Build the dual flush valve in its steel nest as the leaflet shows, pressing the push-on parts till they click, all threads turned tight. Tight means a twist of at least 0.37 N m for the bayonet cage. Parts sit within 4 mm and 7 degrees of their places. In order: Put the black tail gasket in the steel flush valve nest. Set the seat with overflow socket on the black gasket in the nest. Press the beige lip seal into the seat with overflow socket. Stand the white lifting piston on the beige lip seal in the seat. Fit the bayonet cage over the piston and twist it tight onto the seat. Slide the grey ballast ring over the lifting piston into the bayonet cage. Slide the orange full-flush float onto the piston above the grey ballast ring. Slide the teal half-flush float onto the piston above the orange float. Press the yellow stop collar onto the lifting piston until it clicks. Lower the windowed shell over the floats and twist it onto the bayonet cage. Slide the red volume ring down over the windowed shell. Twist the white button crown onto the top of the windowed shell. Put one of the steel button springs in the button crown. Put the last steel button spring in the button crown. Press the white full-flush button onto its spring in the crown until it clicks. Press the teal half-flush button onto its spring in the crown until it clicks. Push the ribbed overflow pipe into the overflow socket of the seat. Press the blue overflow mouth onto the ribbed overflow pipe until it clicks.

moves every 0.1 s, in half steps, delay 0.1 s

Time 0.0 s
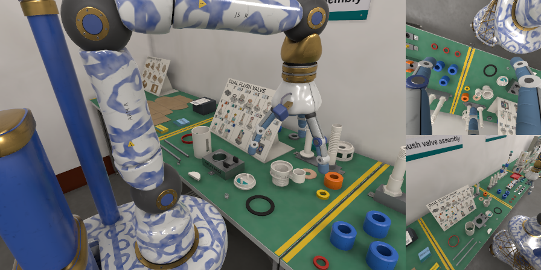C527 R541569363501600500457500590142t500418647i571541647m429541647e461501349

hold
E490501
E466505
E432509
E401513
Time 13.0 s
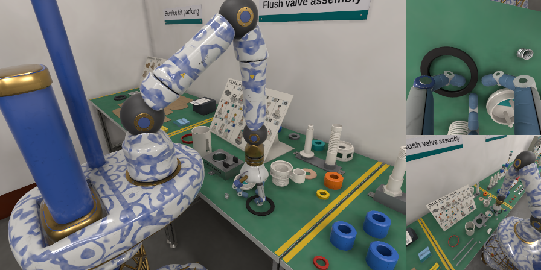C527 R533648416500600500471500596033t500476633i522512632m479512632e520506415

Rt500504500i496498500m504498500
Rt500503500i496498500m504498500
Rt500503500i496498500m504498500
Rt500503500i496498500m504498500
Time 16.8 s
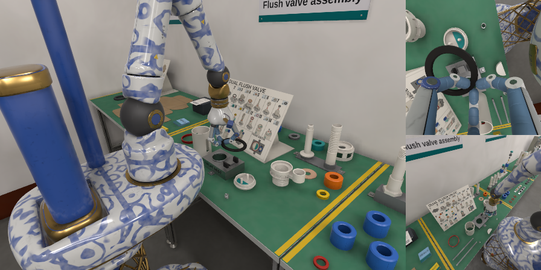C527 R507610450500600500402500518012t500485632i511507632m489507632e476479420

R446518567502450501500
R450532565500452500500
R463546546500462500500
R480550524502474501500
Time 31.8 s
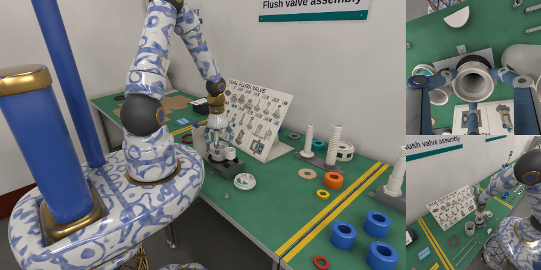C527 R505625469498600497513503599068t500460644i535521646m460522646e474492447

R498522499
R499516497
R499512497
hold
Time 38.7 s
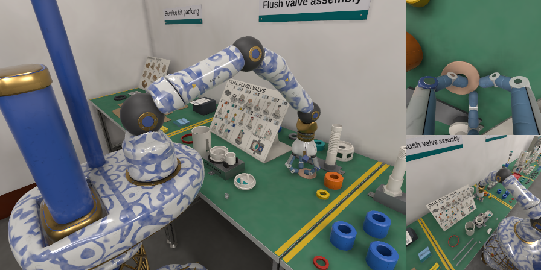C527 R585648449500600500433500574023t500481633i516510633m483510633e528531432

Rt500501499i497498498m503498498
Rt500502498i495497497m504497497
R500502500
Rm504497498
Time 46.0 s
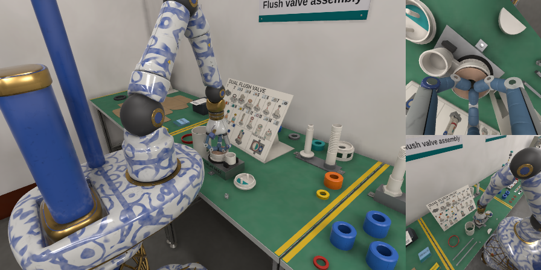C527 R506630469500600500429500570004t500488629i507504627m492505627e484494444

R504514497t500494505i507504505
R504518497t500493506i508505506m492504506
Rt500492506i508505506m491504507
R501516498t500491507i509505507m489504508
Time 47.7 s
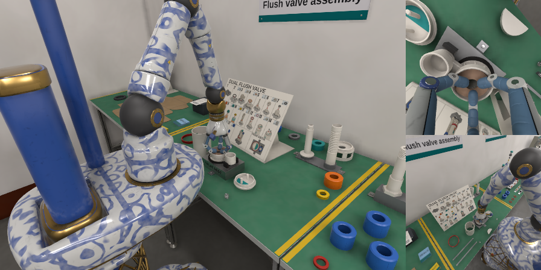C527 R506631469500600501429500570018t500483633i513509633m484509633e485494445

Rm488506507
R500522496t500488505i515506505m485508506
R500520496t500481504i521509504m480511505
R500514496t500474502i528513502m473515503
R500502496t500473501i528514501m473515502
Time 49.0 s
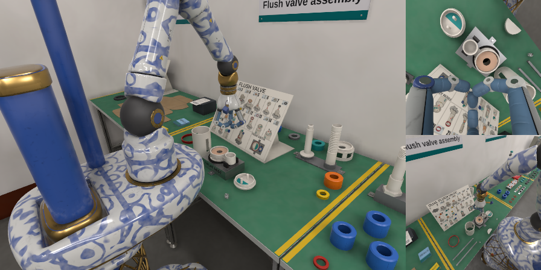C527 R520604469500600500425500566014t500481628i511506623m488506623e479484431

R617438509500486500500t500492503i512507507m488507506
R624444510500486500500i510506505
R626448509500486500500m495503502
R626452509501486498500t500499500e559538519
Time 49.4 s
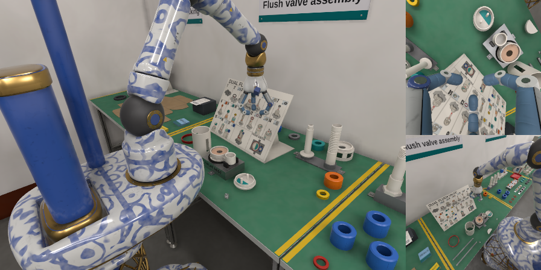C527 R545590471499600500419500558043t500470633i525514632m475514632e488487430

R627456507501486498500
R627462507502486496500
R631472504504486495500
R631490504505488494500
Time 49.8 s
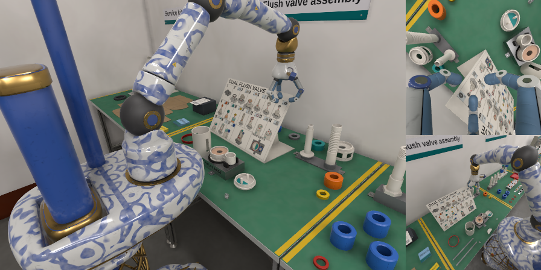C527 R572581473500600500413500550044t500470632i526515633m474515633e502497433

R626512504504490491500
R600558503503492493500
R568596501502492496500
R536602499499494502500
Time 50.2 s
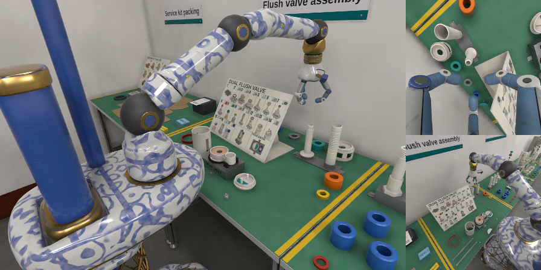C527 R595587473503600502410502543044t500470632i526515633m474515633e519517435

R513588502497498505500
R504562502
R502540501497500501500
R500522500
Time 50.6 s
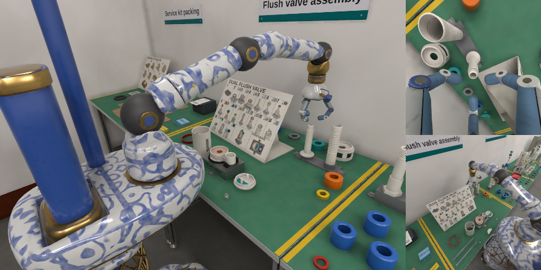C527 R599603473500600501409500542044t500470632i526515633m474515633e526531436

R499510502500500500500
hold
R500500500
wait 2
R502506496
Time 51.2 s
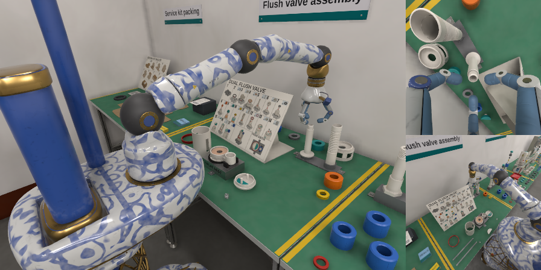C527 R599605473500600500409500542044t500470632i526515633m474515633e527533437

R502514492499500502500
R501526494
R501534498
R500538500
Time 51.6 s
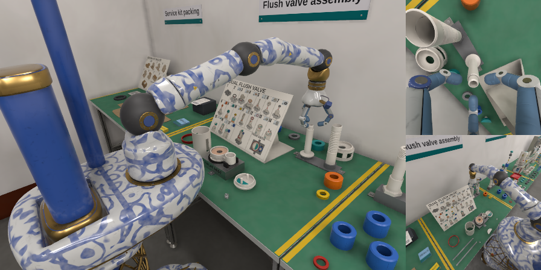C527 R599609472499600500409499542044t500470632i526515633m474515633e527535437

R500536500
R500530500
R498522499
R498516499
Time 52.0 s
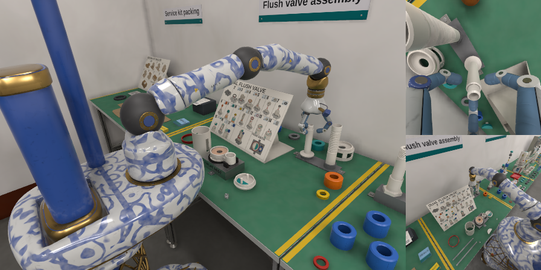C527 R599616472499600500409499542044t500470632i526515633m474515633e528538437

R500510500
hold
hold
hold
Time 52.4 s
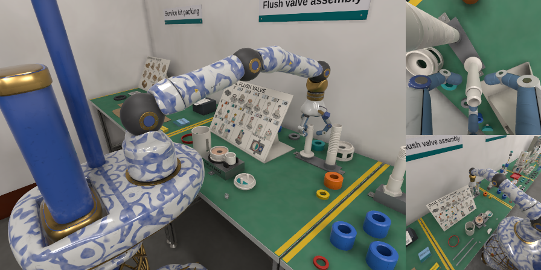C527 R599618472499600500409500542044t500470632i526515633m474515633e528539437

Rt500503500i496498500m504498500
hold
Rt500504500i495497500m504498500
Rt500505500i496497500m504498500
Ri496497500m504498500
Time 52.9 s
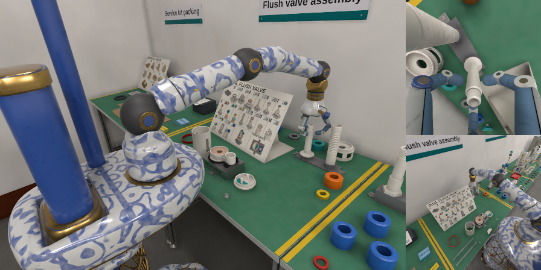C527 R599618472499600500409500542036t500473632i522513633m477513633e528539437

Rt500504500i495498500m504498500
Rt500503500i495498500m504497500
Rt500503500i495498500m504497500
Rt500503500i496497500m504497500
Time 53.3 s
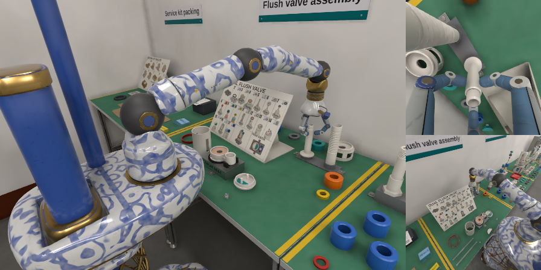C527 R599618472499600500409500542026t500478633i517510633m482510633e528539437

Rt500504500i500499500m501500500
Rt500502498i496497497m504498497
Rt500508494i487493490m513493491
Rt500513490i480489483m520489484
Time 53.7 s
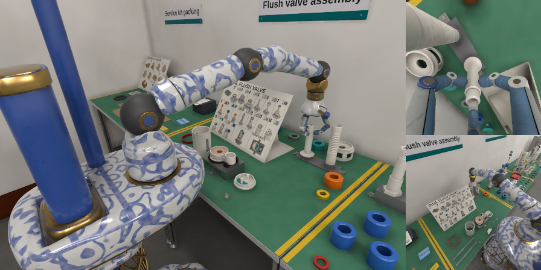C527 R599618472499600500409500542022t500480632i516509633m483509632e528539437

Rt500514490i479488482m520488483
Rt500514491i479489483m520489484
hold
hold
R500490500
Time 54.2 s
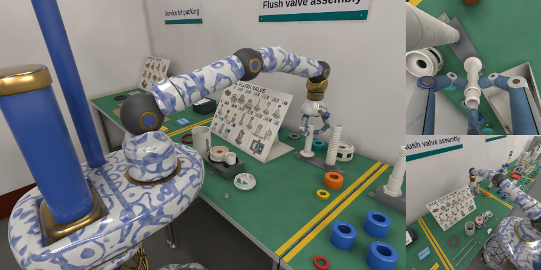C527 R599618472499600500409500542020t500481631i515509632m484509632e528539437

R500480500
R498464499
R497450496501500498500
R486434482501498498500
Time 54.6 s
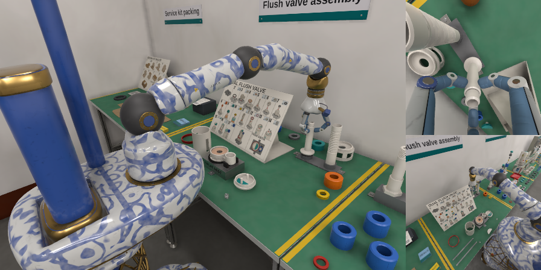C527 R599614472499600500409500542020t500481631i515509632m484509632e528537437

R465426466501494498500e460392486
R432432452500488500500e439368480
R402444445499484502500
R381460453496482503500
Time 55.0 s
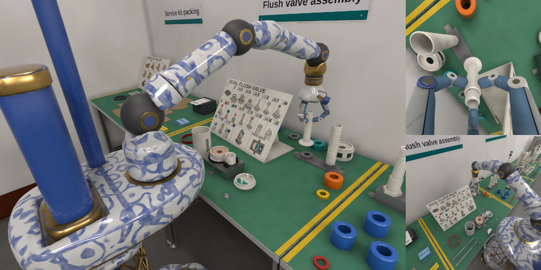C527 R591601466501600501407501537020t500481631i515509632m484509632e520516434

R372470466496478503500
R365476481498476504500
R365478491499476502500
R366482503497476501500
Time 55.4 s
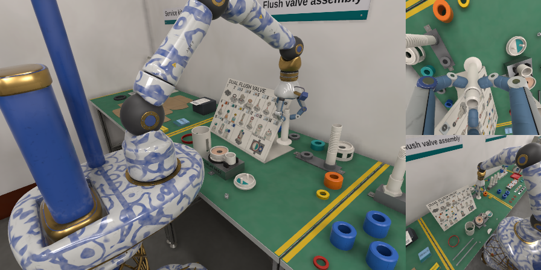C527 R565594458501600500403500523020t500481631i515509632m484509632e502493426

R363486513496476503500
R364488520498476504500
R366492525499478502500
R366500532499480502500
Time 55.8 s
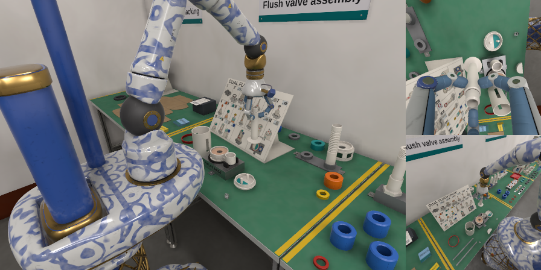C527 R537591460501600500400501506020t500481631i515509632m484509632e484481421

R372510537499482502500
R398524534499486502500
R426534525498490504500
R459536516
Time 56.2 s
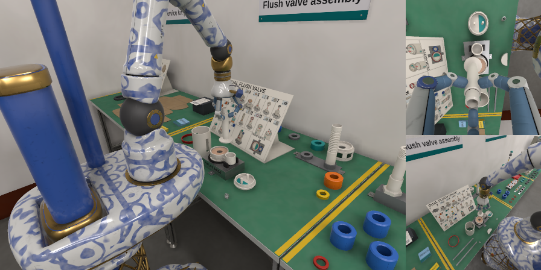C527 R511593467502600499400502493020t500481631i515509632m484509632e474478419

R483530508
R495518502
R500510500
hold
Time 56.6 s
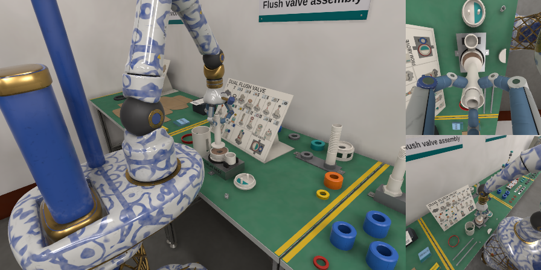C527 R505600469500600499400500491020t500481631i515509632m484509632e475479422

hold
R500498500
hold
hold
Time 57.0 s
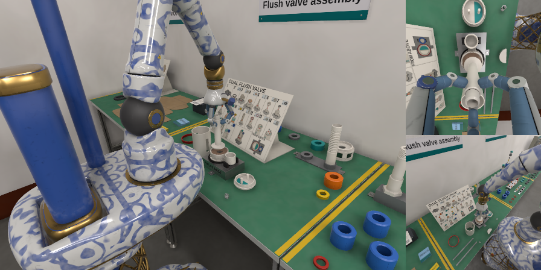C527 R506600469500600499400500491020t500481631i515509632m484509632e475479423

R501502498501500498500
R503506499504500497500
R503512499
R501518498
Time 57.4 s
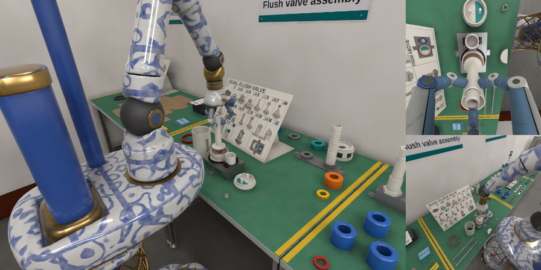C527 R506601469501600500400501491020t500481631i515509632m484509632e475479423

R499518497
R500514500
R500508500
R500504500
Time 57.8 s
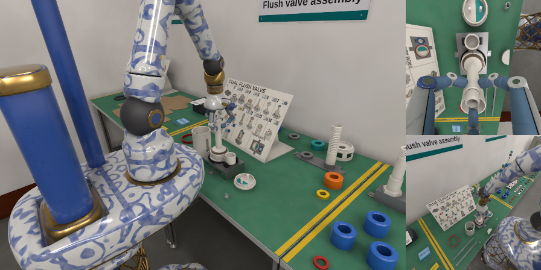C527 R506605469501600500400501491020t500481631i515509632m484509632e477480424

R500504500
hold
hold
hold
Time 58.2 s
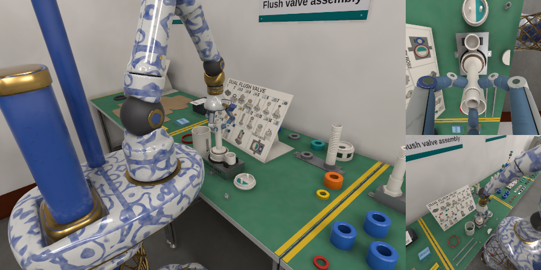C527 R506605469501600500400501491020t500481631i515509632m484509632e477481425

R500502500t500516489i476487479m523487480
R500506500t500521484i471485471m528484472
R500510500i471484470m528484471
R498514499t500522484
R498514499
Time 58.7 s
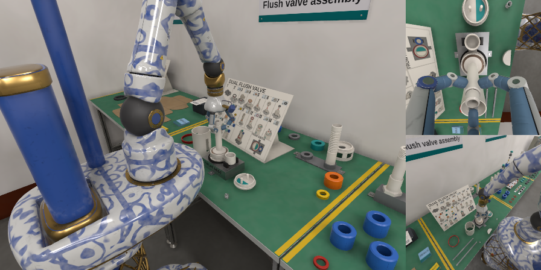C527 R506607469501600500400501491020t500481631i515509632m484509632e478481426

R498514499
R498518499
R498520499
hold
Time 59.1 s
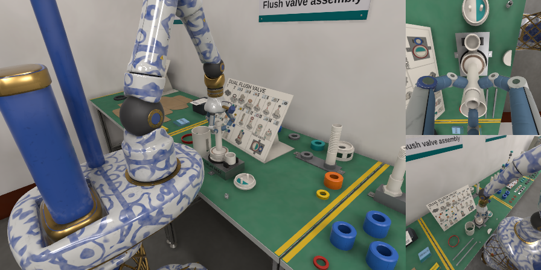C527 R506607469501600501400501491021t500481631i515509631m484509631e478481426

hold
hold
hold
Rt500519488i473485477m527486478
Rt500517492i475486482m525487483
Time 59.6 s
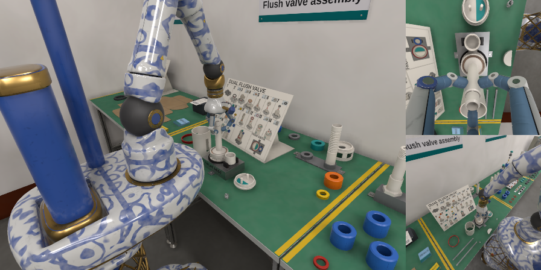C527 R506608469501600501400502491020t500481631i516508632m483508631e479482427

Rt500497510i494498507m506499507
R500514500t500467519i528517520m473518520
Rt500446516i547528517m451530516
Rt500451507i549528507m451529508
Rt500469498i532518497m467519497
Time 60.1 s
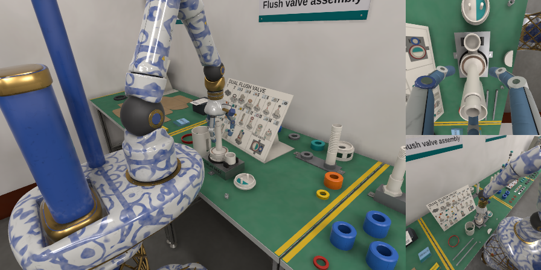C527 R506610469501600500400501491094t500442651i546527652m453527652e479483428

Rt500484496i518510495m484509495
Ri509505497
Rt500499498i502501498m498501498
R500496500t500511499i494497499m505497499e492498503
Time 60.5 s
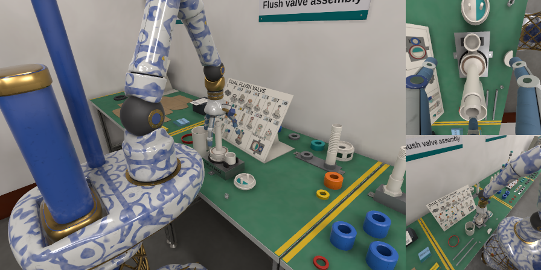C527 R506610469501600500400501491142t500419647i570540647m430540647e479482428

R500494500t500516500i491495499m510494500
R500486500t500513500i491495500m510494500
R500474500t500507500i491494500m510494500
R500454500t500504500i496498500m504498500
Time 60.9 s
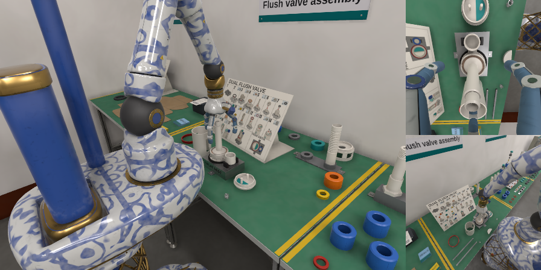C527 R506607469501600500400501491120t500435647i560535647m440534647e478482427

R502434501t500503500i496498500m504498500
R527420499500508500500t500501500i500501500m501500500
R556416498500518500500t500502501i487493501m514492501
R582420499499526502500t500497500i500499500m501500500
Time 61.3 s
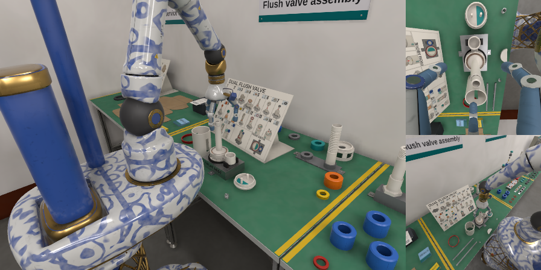C527 R510593469501600501400501495112t500438647i556533647m444532647e473478420

R593428500499530502500t500501500i497498500m504498500
R588442497500528500500i503501499m496502499
R572454497500522500500
R550472497498514499500
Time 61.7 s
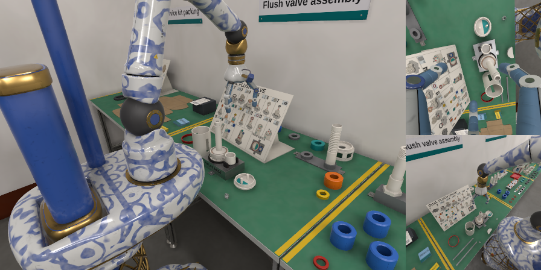C527 R527578468501600501401501515105t500438647i552530647m448530647e475478418

R533486500
R518496500
hold
R500500500
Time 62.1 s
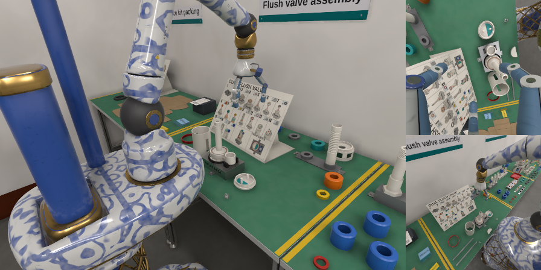C527 R533576468501600500402501519106t500439647i553530647m447531646e478479419

hold
hold
hold
B502500500
B508500500
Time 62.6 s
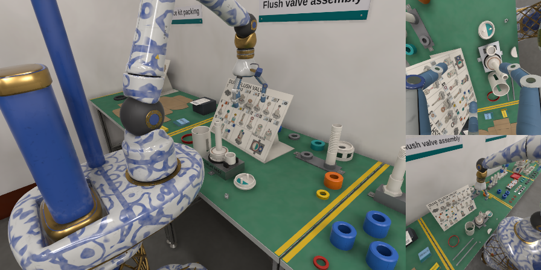C527 R533575468501600500402501519107t500439647i553530647m447531646e478479419

B517500501
B526500502
B533500502
B537500502
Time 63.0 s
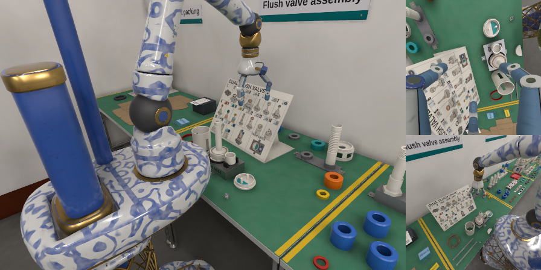C527 R539575473501600500402501519107t500439647i553530647m447531646e483479423

B538500503
B535500503
B529500502
B521500501
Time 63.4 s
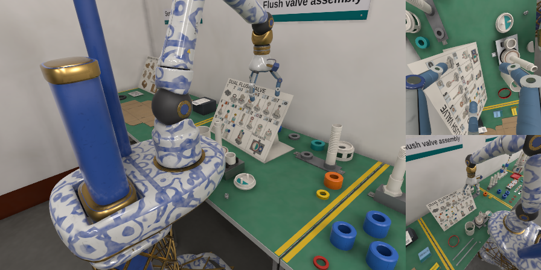C527 R551576483501600500402501518107t500439647i553530647m447531646e496479433

B511500500
hold
hold
hold
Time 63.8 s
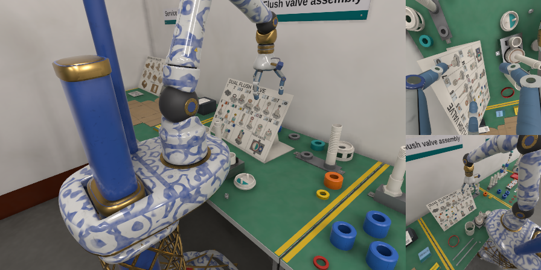C527 R554575486501600500402501518107t500439647i553530647m447531646e500479436

hold
hold
hold
R512492497
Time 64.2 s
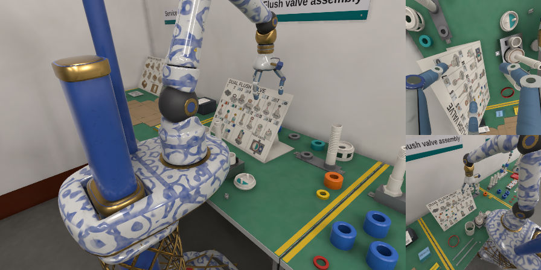C527 R554575486501600500402501518107t500439647i553530647m447531646e500479436

R528484493
R553480488500504500500
R574480485500510500500
R596488485500516500500
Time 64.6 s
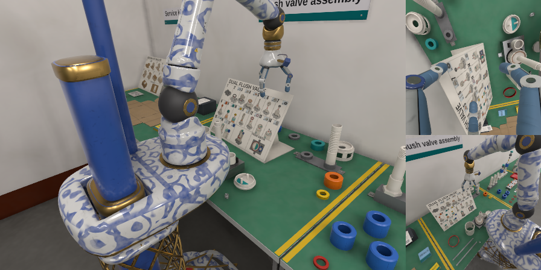C527 R562572484501600500402501520107t500439647i553530647m447531646e502480436

R613500483500520500500
R620516487500524500500
R620528491501528498500
R613546497501530498500
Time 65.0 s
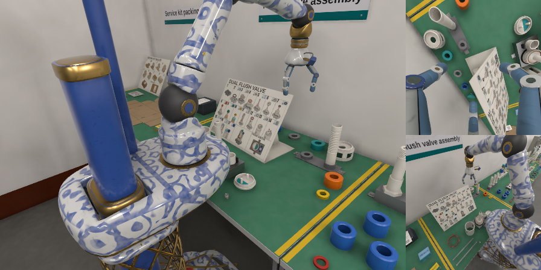C527 R586573481500600500406500535107t500439647i553530647m447531646e516488442

R604562501501532498500
R595578506501532498500
R582590509501532498500
R566600510501530498500
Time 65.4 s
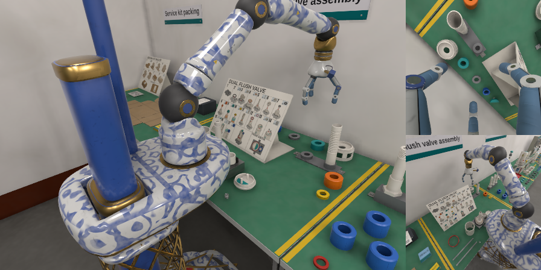C527 R607587481499600500417500555107t500439647i553530647m447531646e534504448

R555610511501528498500
R539616510501526498500
R527618509501524498500
R513602506501518498500
